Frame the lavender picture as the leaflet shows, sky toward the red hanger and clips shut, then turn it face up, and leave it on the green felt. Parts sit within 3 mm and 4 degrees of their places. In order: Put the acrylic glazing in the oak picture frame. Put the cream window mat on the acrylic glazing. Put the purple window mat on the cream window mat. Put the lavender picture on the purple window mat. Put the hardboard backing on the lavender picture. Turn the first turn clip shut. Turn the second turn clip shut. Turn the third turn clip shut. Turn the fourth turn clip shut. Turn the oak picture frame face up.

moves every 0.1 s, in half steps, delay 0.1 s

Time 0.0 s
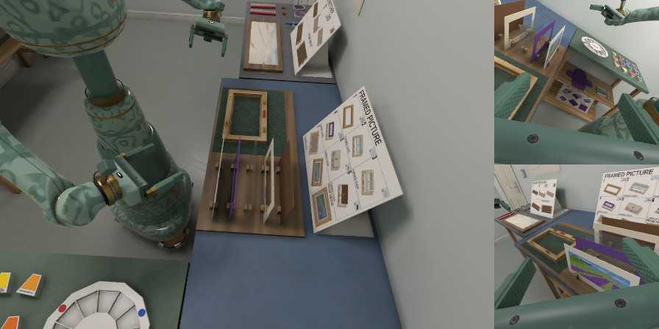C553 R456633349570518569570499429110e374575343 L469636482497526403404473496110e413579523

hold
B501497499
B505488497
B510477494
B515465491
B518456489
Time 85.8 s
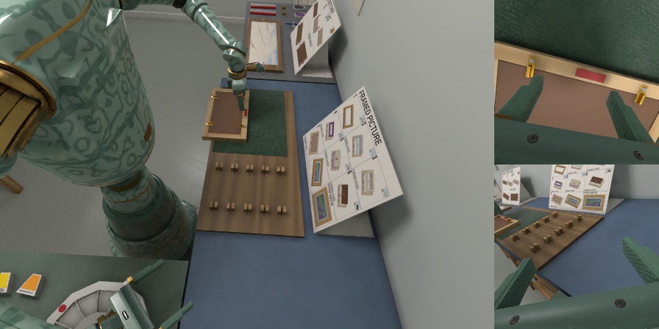C553 R465667288573518566567499426110e366626279 L499683468514599499500499400080e444599510

B442500539
B442500539
B447500535
B457500529
B469501521
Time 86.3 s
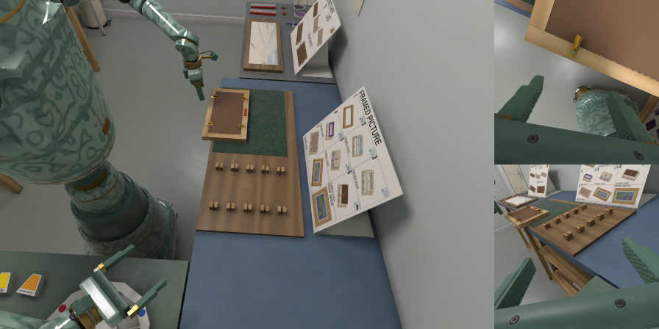C553 R447667298564518575576499435110e352626276 L456683481515599501514499401080e396599515

B484501511
hold
hold
hold
hold
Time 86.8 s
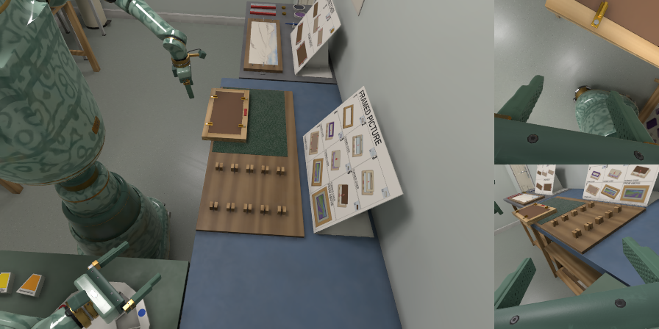C553 R444667299562518577578499438110e347626274 L448683483514599502517499401080e383599515

hold
hold
L506496481487500491472
L509492463473502482500
L509490457466502478500
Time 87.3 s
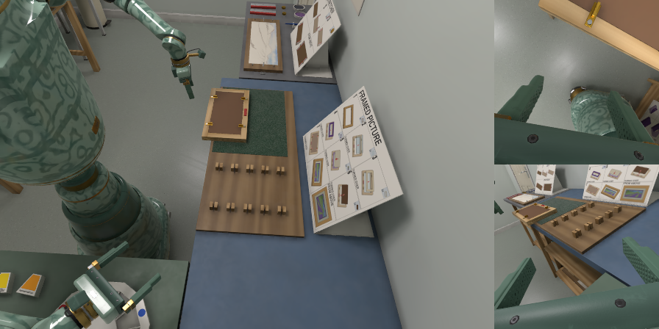C553 R444667299562518577578499438110e348626274 L449683479520598492516489402080e380599516

L510490455466502478500
L511490457465500477500
L510490455465502477500
L510488455465502477500
L510486455466502478500
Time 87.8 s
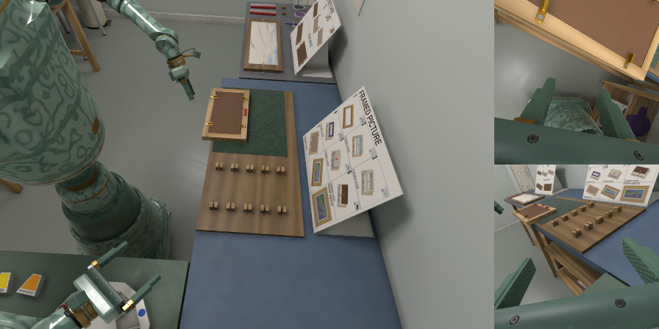C553 R444667299562518577578499438110e348626274 L452680468537586466509460409052e374600517

L509486457466502478500
L510488458465500477500
L511492464465496477500
L509494468466492478500
L510500477468484479500
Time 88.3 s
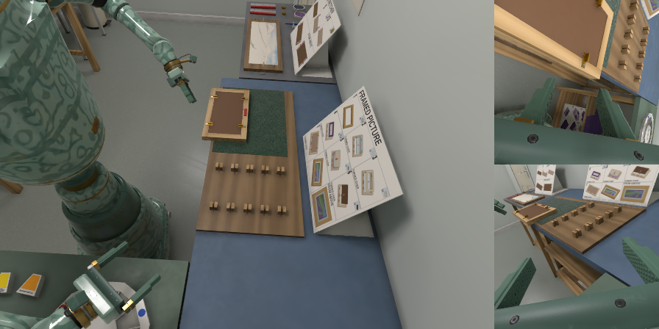C553 R444667299562518577578499438110e348626274 L454678458552562442499432426052e370605516

L510508485468478482500
L508516497469472483500
L506520505471466485500
L506524511472464486500
L505526512471464488500
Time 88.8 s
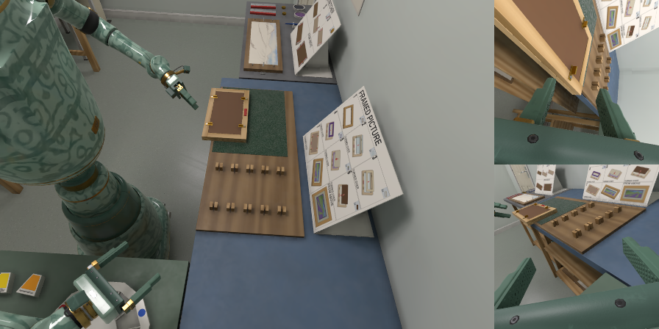C553 R444667299562518577578499438110e348626274 L457681456574536443503414449052e356624504

L505524512472464489500
L505526512472464489500
L505526512474464487500
L505526512472462486500
L506524511471464488500
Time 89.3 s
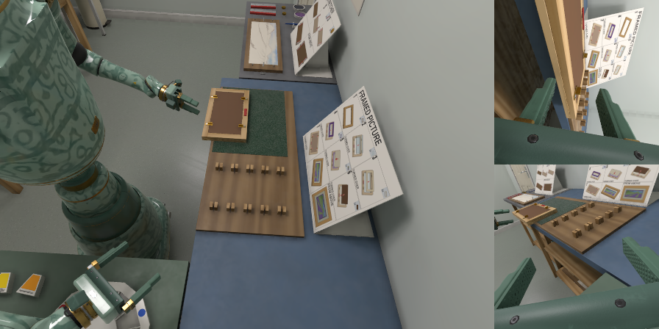C553 R444667299562518577578499438110e348626274 L458688460592515465506404473052e345643479

L505524510471464488500
L505524512472464489500
L504524511475466489500
L503514505483478493500
hold
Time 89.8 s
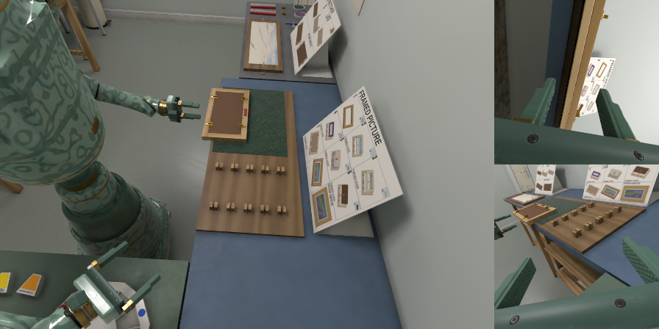C553 R444667299562518577578499438110e348626274 L459695464600500493500400499052e347651454

hold
hold
L521498497
L542496497501500499500
L552496498
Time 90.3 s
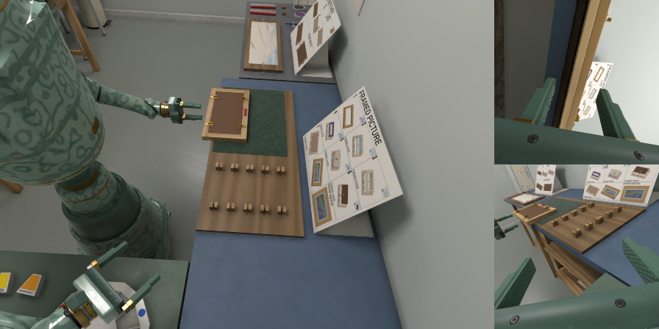C553 R444667299562518577578499438110e348626274 L462695464600499495499400500052e350651452

L547498499
L538498499501500501500
L528498498
L515500498
L506500500
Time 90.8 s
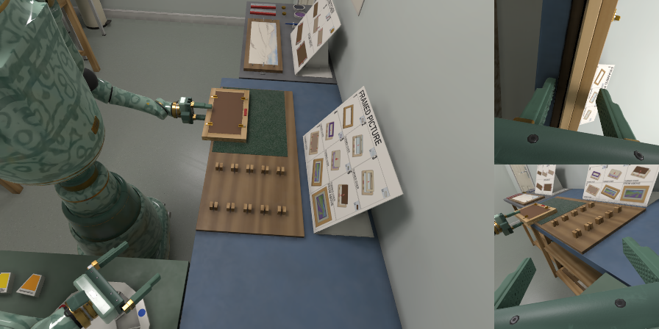C553 R444667299562518577578499438110e348626274 L472694463600499495499400499052e360652452

hold
L500498500500500500460
L500500500500500500460
L500500500500500500465
hold
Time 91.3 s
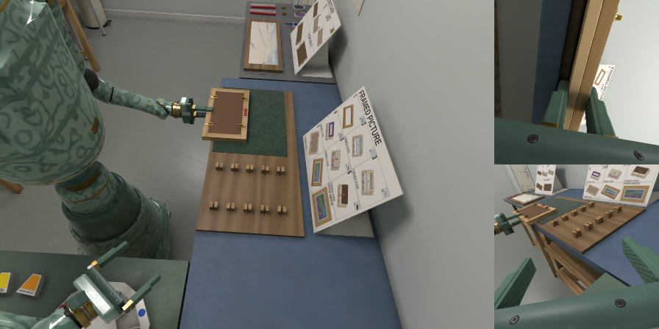C553 R444667299562518577578499438110e348626274 L473694463600499495499400499022e361652452

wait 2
L504480501500500516500
L510458501502500531500
L514446502502500537500
L518440500502502534500
L524434500501502533500
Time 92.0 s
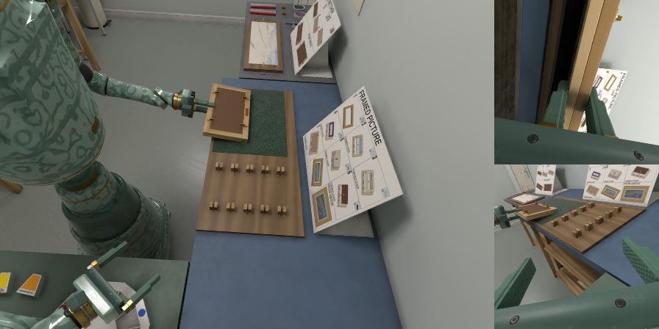C553 R444667299562518577578499438110e348626275 L475688463598519496519402499022e353650462

L530428500502502531500e555438634
L531418501502502531500e572436603
L531416501498500530500e575444569
L537414501487490526500e575462536
L540418500476478524500e573482505
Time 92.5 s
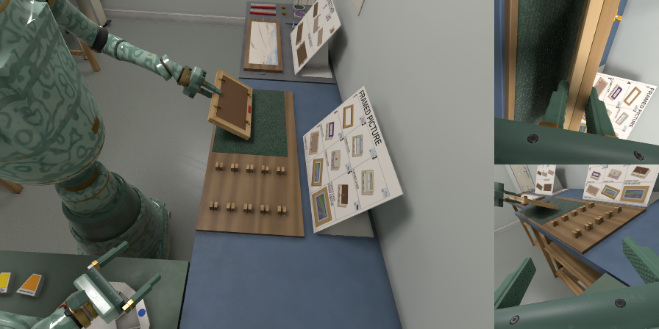C553 R444667299562518577578499438110e348626274 L480670463584554496554416499022e368634494

L541416499465468522500e571494486
L542416497459462520500e573496474
L542420497456460517500
L540422498454456516500
L535434496450448509500
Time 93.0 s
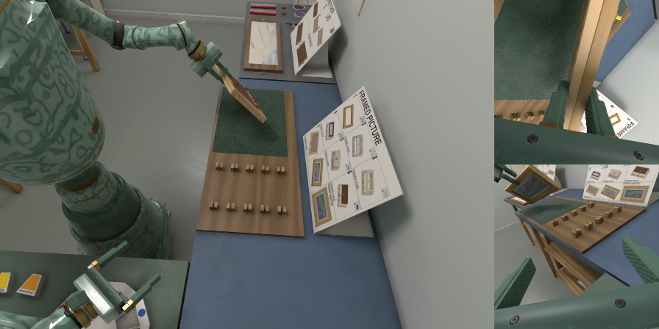C553 R444667299562518577578499438110e348626274 L490651463568574498568439541022e388631491

L532446497448440502500
L528458498448438499500
L525462498448438499500
L523466499446438498500
L520472499448438499500
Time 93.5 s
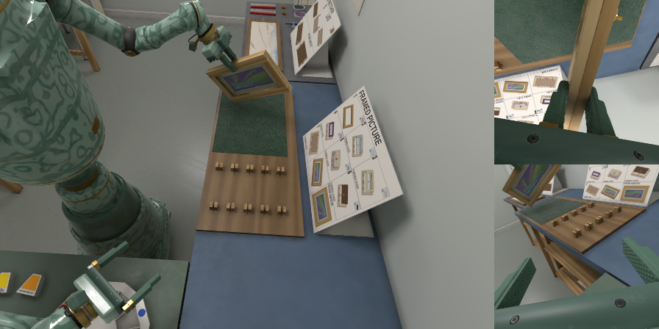C553 R444667299562518577578499438110e348626275 L497639462563577497533477592022e401631481

L515490498448436499500
L513510498448436499500
L508524497448438499500
L507526498448438502500
L507528498448438502500e499520443
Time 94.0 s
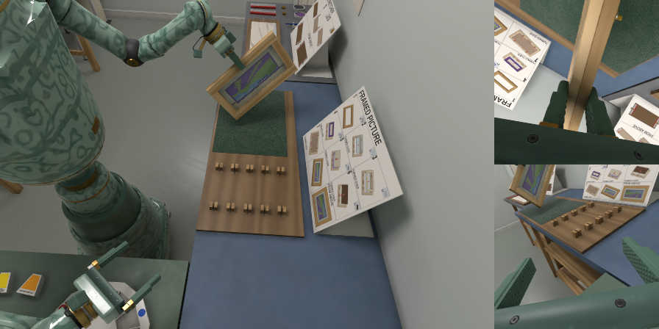C553 R444667299562518577578499438110e348626274 L502639462564576497474526593022e404635468

L508530497449438500500
L510542495448438499500
L511554496446438501500
L513560498448438502500
L511558496452442500500
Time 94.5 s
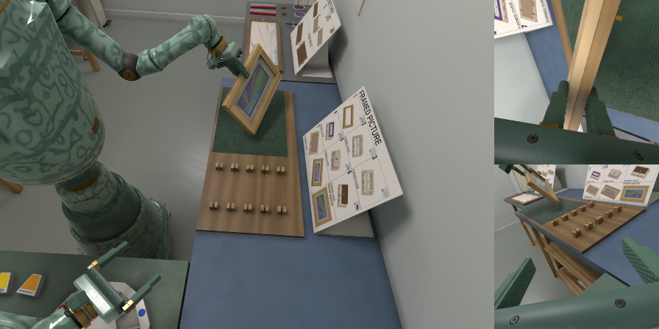C553 R444667299562518577578499438110e348626274 L505651461564577497430560539022e404639454

L505534497470464500500
L500508500490490499500
hold
hold
L499494499
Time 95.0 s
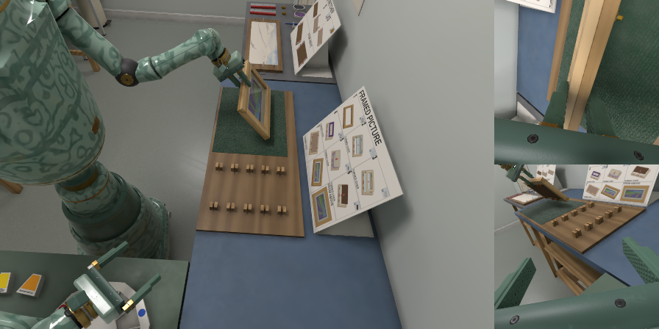C553 R444667299562518577578499438110e348626274 L507659461564577497423564504022e404639448

hold
L499506499501498496500
L499524501501496493500
L496534502
L497528500500500497500
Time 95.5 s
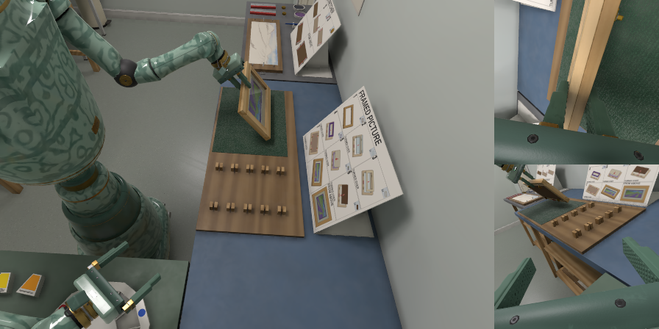C553 R444667299562518577578499438110e348626274 L507662461565576498424565503022e402640448

L499514499
L499504499
L493506499500500500540
L484516500501500499540
L475530502501500499527
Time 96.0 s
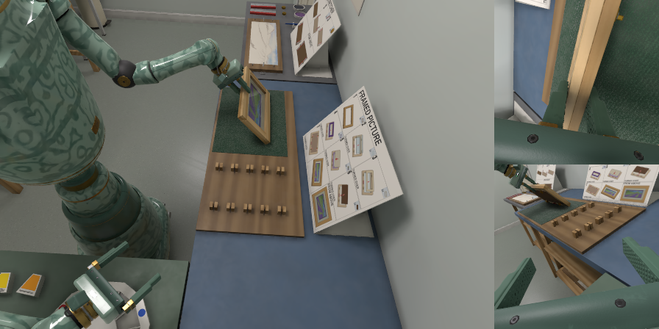C553 R444667299562518577578499438110e348626274 L507667461565576499425565503036e401641448

L472536502
L469542502
L472544502e465516509
L475542502
L480540501
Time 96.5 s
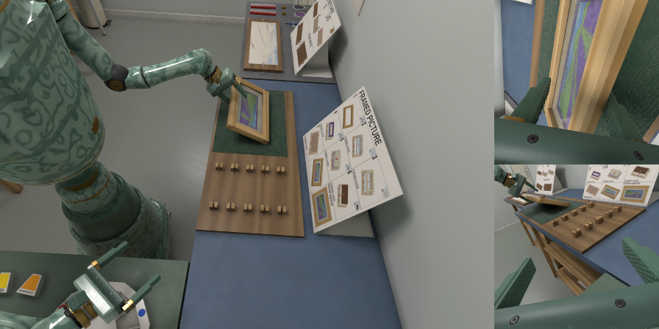C553 R444667299562518577578499438110e348626274 L499677461566575499425566504064e392646449

L483536501
L486534501
L486530501
L483524501
L479516500
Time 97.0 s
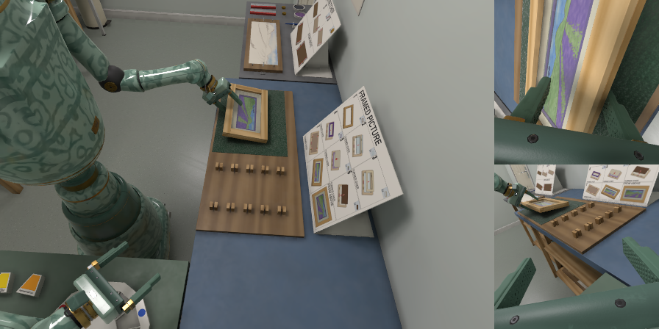C553 R444667299562518577578499438110e348626274 L495687462566575499425566504064e387648450

L476504500
L472500502
L470500503
L477502501
L490500499
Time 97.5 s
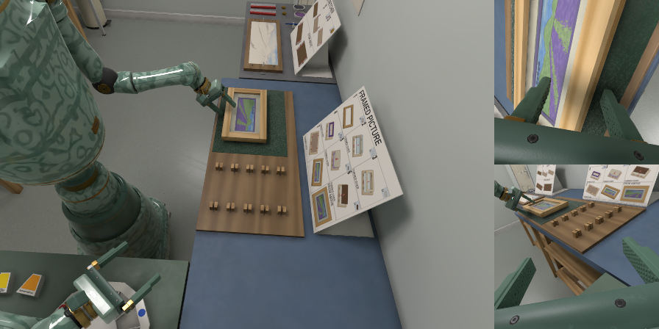C553 R444667299562518577578499438110e348626274 L488689462566575499425566504063e380650450

hold
hold
hold
L479466503499500501500
L458434503499500501540
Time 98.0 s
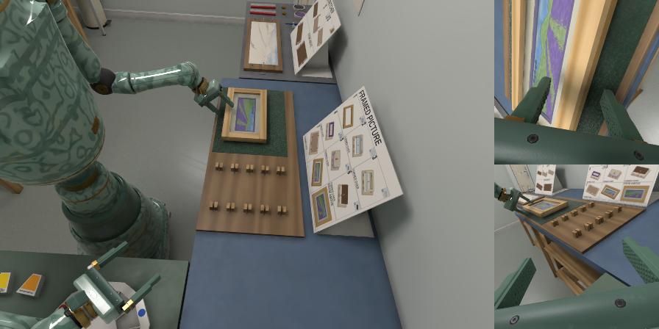C553 R444667299562518577578499438110e348626274 L486689462566575499425566504063e379650450

L451420502499500501540e471506493
L452416503500500503529e480504493
L454412504e488502489
L458416503e495500488
L475446502e501500493
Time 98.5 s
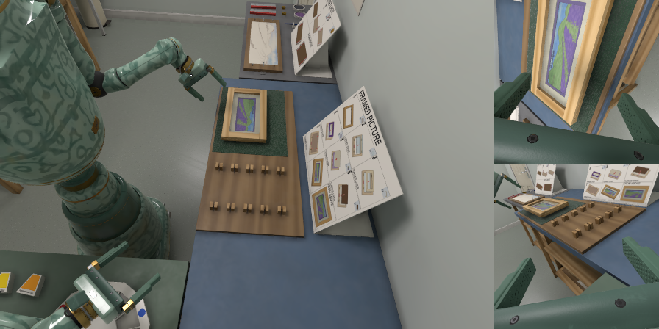C553 R444667299562518577578499438110e348626274 L474666463565576499424565504110e373652447

L490480502
hold
hold
hold
hold
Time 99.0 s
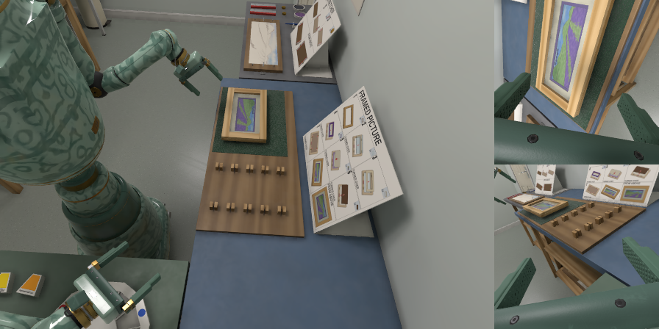C553 R444667299562518577578499438110e348626275 L471662463565576499424565503110e373652446

hold
hold
hold
hold
hold
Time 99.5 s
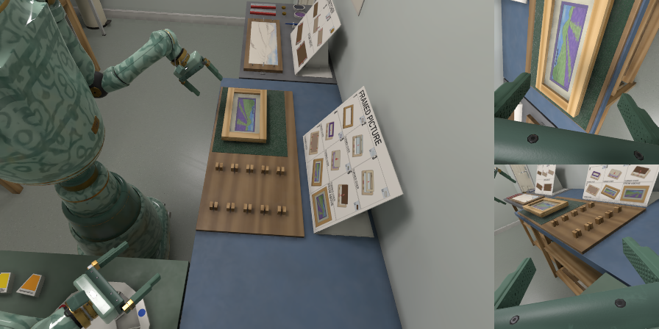C553 R444667299562518577578499438110e348626274 L471662463565576499424565503110e373652446

done
